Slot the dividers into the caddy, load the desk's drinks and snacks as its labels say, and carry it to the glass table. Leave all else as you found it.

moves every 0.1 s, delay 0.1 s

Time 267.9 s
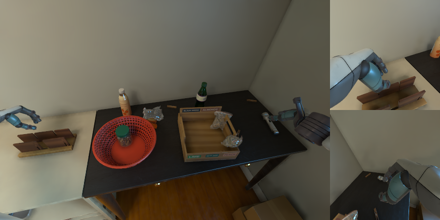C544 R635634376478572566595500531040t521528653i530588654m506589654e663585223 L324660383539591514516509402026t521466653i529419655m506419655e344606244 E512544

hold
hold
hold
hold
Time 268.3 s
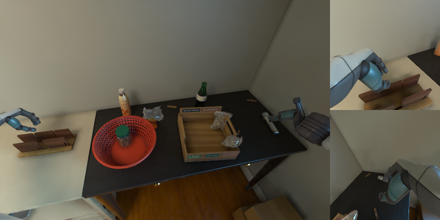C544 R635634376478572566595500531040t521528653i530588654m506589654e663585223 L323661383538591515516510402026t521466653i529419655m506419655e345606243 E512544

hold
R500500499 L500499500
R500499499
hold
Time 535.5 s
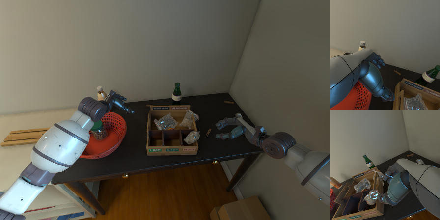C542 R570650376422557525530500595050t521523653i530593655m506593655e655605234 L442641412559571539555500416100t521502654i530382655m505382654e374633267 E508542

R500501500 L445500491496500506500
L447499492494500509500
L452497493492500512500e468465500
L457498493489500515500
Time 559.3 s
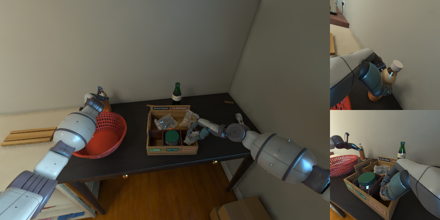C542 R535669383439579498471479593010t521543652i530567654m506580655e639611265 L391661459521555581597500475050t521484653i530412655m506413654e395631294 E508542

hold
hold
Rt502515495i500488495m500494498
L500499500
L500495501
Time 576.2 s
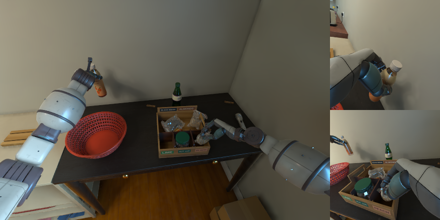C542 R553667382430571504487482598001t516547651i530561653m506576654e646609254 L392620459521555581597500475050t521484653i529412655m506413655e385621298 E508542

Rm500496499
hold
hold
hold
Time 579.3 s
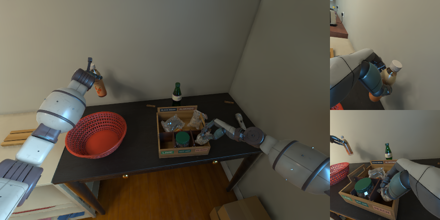C542 R553667382430571504487482598000t514547651i530559653m506576654e646609254 L392620459521555581597500475050t521484653i529412655m506413655e385621298 E508542

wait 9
Rt509513497
hold
R500501501500499500500 L514495492
R498499503500498501500i499493497m500494498 L534491481500502500500
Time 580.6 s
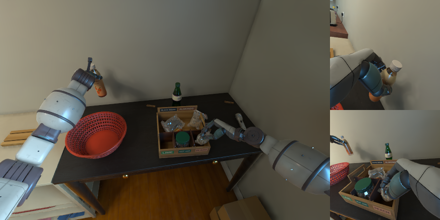C542 R553667382430571504487482598000t514548651i530559653m506576654e646610254 L392620459521555581597500475050t521484653i529412655m506413655e386621298 E508542

R497498505500497501500 L548488472e502512489
R497497505500496500500t509513496 L551487470500502500500e503511490
R497497506500496500500t509510498i499495499m500496499 L550487470500503500500e505511492
R496497506500496500500t509505499i499499500m500498499 L550491471500503500500e508512493
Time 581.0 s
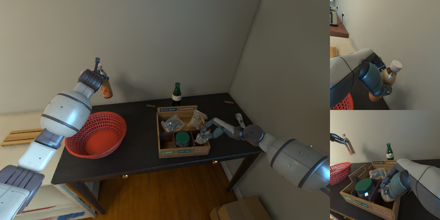C542 R551666384430571500483482597000t512548651i530558652m506575654e643611257 L410616448523555580596500473050t520484653i529412655m506413655e387626294 E508542

R496498506500496500500t510505500i499500500m500498500 L550493471500503500500e510513494
R497496507500495500500 L552494471500503500500e513512495
R497497506500495500500i500498499 L551494470500503500500e514512496
R498498507500494500500t506509498i500495498m500498499 L552496470499503499500e516512497
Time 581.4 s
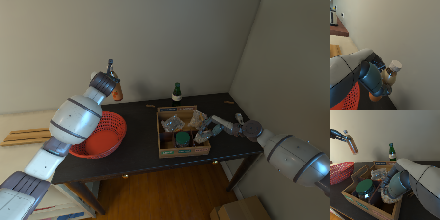C542 R550665386430571495476483596001t516546653i529561654m506574654e640612260 L430613436526555580595500469050t520484653i529412655m506413655e392631292 E508542

R498500506500494500500m500498499 L551499470499503499500e517513497
R498498508500494500500t505508498i500496499 L551499470500503500500e519513498
R499498507500494500500t506510497i499495498 L551500470500503500500e520513498
R499498508500494500500t506512497i499494498m500498500 L552500470500503500500e522512499
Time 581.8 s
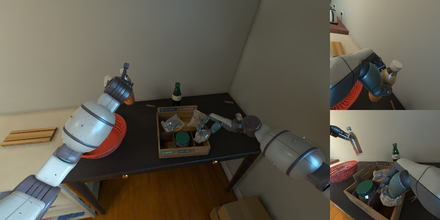C542 R549664389430571489469483593001t517546653i530560654m506573654e636614265 L451612423529555579594500466050t521484653i529412655m506413655e400637290 E508542

R499498508501494500500t506514496i499493497m500497499 L551499471500503500500e524511500
R498499508501494500500t506515495i500491496 L551499470500503500500e526511500
R498500508500494500500t505518495i499489496m500497499 L551500470499503500500t504482498m499505499e527511500
R498498509500494500500 L551500470499503499500e528510501
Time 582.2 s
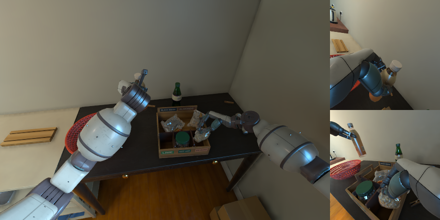C542 R549664391431571484461482590000t518546653i530561654m506571653e632615270 L472612411531555577593500463050t521484653i529412655m506413655e410642290 E508542

R499498509500494500500t505518494 L551500471500503499500e529510501
R498500508500494500500t506518494i500488495m500497499 L551501471500503500500e530510500
R499498506501495500500 L551499471500503500500e532508501
L550498471500503500500e533507501
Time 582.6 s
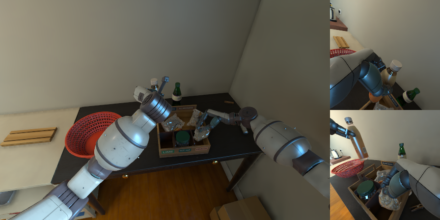C542 R548664394433571478453483587000t516547653i530561654m506570653e628614276 L493612399534555576591500459050t522484653i529412655m505414655e422645290 E508542

L550500471499503500500e534507500
Rt507514496i499491496m500498499 L550500470499503499500e535506500
Rt507509498i499495498m501500500 L550497471500503499500e535505500
Rt507508498 L550500471e536505498
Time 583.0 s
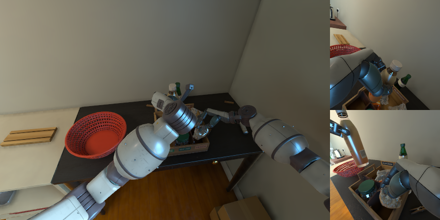C542 R548663394433571477452482586000t515548652i531560654m506571653e628614276 L513612387537555575590499456050t522484653i529412655m505414655e436648290 E508542

R500501500t507510498i498494498m500499500 L550500471500502500500e537504498
Rt506508498i499494498 L550498471500503500500e537502497
Ri499494498m500499500 L549500471499503500500t502482498m501504499e536502496
L548502471499503499500e535502495
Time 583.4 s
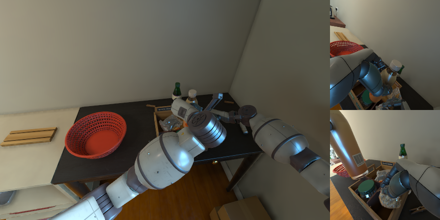C542 R548664394433571477452482586000t516547653i530561654m506571654e628614276 L534612375539555574588500453050t522484653i529412655m505414655e452649289 E508542

L537511478
L522522487500502500500
Rt505509498 L508522494500501500500
L501510498
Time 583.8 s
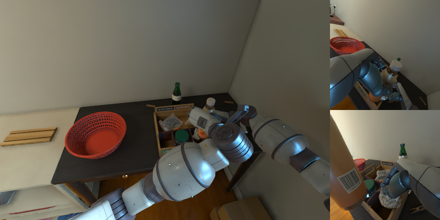C542 R548664394433571477452482586000t517546653i530561655m506571654e627614276 L547618367541556572587500451050t521484653i529413655m506414655e457651285 E508542

hold
L500499500
hold
hold
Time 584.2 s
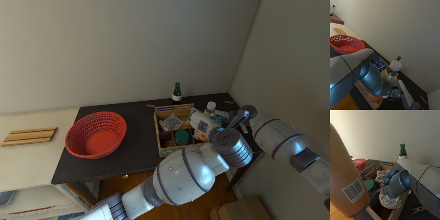C542 R548664394433571477452482586000t518546653i530561655m506571654e628614276 L548620367541555572587499451050t521484653i529413655m506413655e458652284 E508542

L499499499
R499498499 L498499499
hold
L499499499
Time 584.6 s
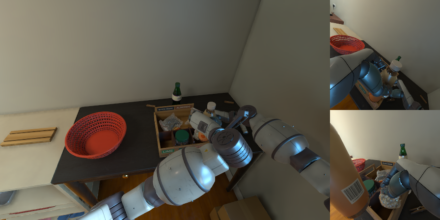C542 R548663394433571477452482586000t518546653i530561655m506571654e628614276 L548620367542555572587499451050t521484653i529413655m506413655e457652284 E508542

hold
Lt501482498i501511498
hold
hold
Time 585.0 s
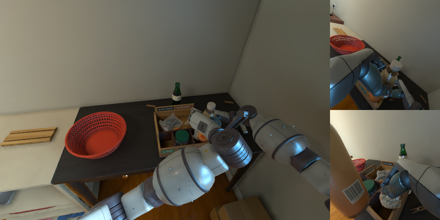C542 R548663394433571477452482586000t518546653i530561655m506571654e628614276 L547620366542555572587499451050t520484653i530412655m506413655e457652284 E508542

hold
hold
hold
hold
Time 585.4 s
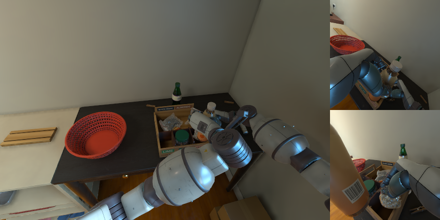C542 R548663394433571477452482586000t519546653i530561655m506571654e628614276 L547620366542555572587499451050t520484653i530412655m506413655e457652284 E508542

hold
Lt504482498m500505498
hold
hold
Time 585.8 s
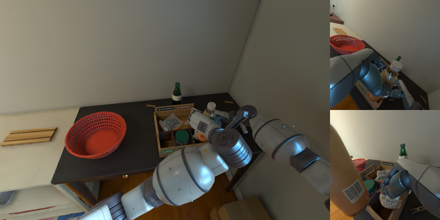C542 R548663394433571477452482586000t519546653i530562655m506571654e628614276 L547620366542555572587499451050t520484653i530412655m506413655e457652284 E508542

hold
hold
hold
hold
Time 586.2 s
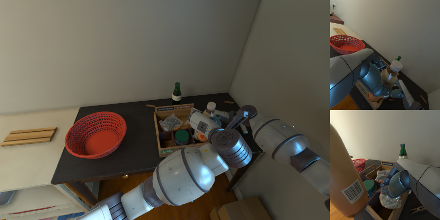C542 R548663394433571477452482586000t519546653i530562655m506571654e628614276 L547620366542555572587499451050t520484653i530412655m506413654e457652284 E508542

hold
hold
hold
hold
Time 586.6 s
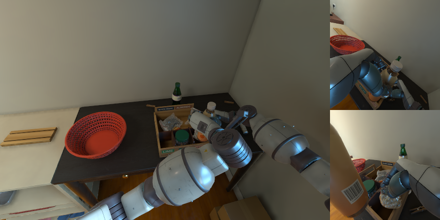C542 R548663394433571477452482586000t519546653i530562655m506571654e628614276 L547620366542555572587499451050t520484653i530412655m506413654e457652284 E508542

hold
hold
hold
hold
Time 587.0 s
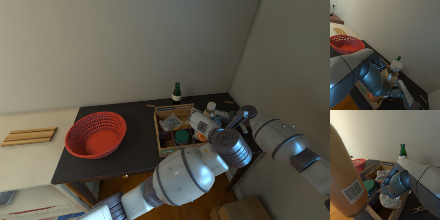C542 R548663394433571477452482586000t519546653i530562655m506571654e628614276 L547620366542555572587499451050t520484653i530412655m506413654e457652284 E508542

hold
hold
hold
Lt504482498i499512497
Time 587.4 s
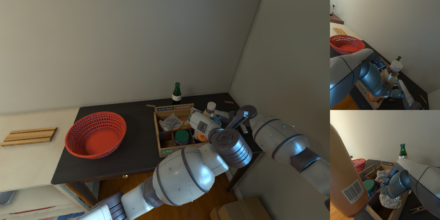C542 R548663394433571477452482586000t519546653i530562655m506571654e628614276 L547620366542555572587499451050t520484653i530412655m506413654e457652284 E508542

hold
hold
hold
hold
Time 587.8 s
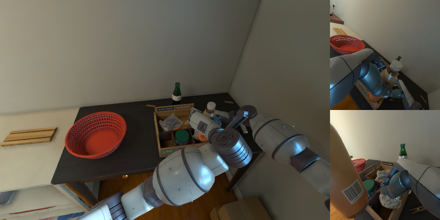C542 R548663394433571477452482586000t519546653i530562655m506571654e628614276 L547620366542555572587499451050t521484653i530412655m506413654e457652284 E508542

hold
hold
hold
hold
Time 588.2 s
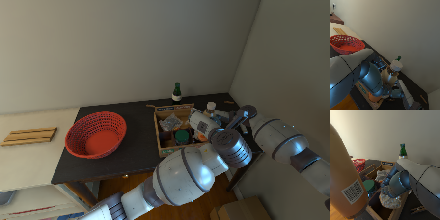C542 R548663394433571477452482586000t519546653i530562655m506571654e628614276 L547620366542555572587499451050t521484653i530412655m506413654e457652284 E508542

hold
hold
hold
hold
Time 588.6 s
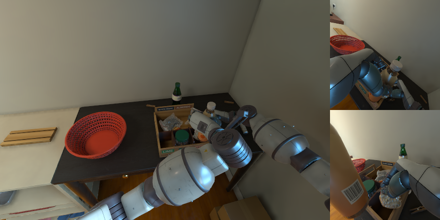C542 R548663394433571477452482586000t519546653i530562655m506571654e628614276 L547620366542555572587499451050t521484653i530412655m506413654e457652284 E508542

hold
hold
hold
hold
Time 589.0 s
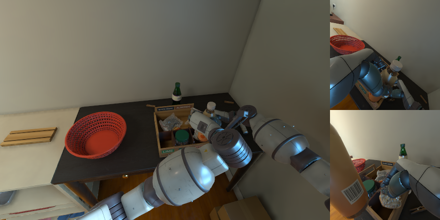C542 R548663394433571477452482586000t519546653i530562655m506571654e628614276 L547620366542555572587499451050t521484653i530412655m506413654e457652284 E508542

hold
hold
hold
hold
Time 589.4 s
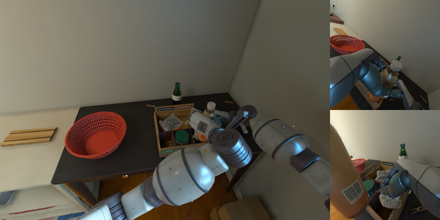C542 R548663394433571477452482586000t519546653i530561655m506571654e628614276 L547620366542555572587499451050t521484653i530412655m506413654e457652284 E508542

hold
hold
hold
hold
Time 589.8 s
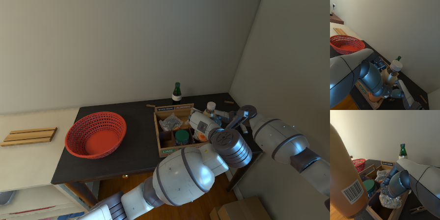C542 R548663394433571477452482586000t519546653i530561655m506571654e628614276 L547620366542555572587499451050t521484653i530412655m506413654e457652284 E508542

hold
hold
hold
hold
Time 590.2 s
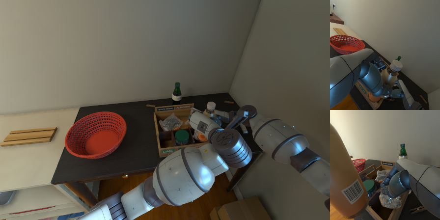C542 R548663394433571477452482586000t519546653i530561655m506571654e628614276 L547620366542555572587499451050t521484653i530412655m506413654e457652284 E508542

hold
hold
hold
hold
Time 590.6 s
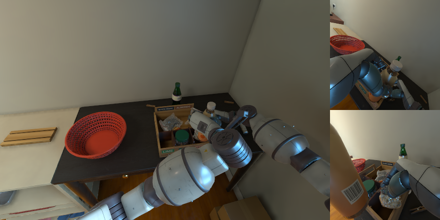C542 R548663394433571477452482586000t519546653i530561655m506571654e628614276 L547620366542555572587499451050t521484653i530412655m506413654e457652284 E508542

hold
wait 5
Lt502482498m500504499
hold
hold
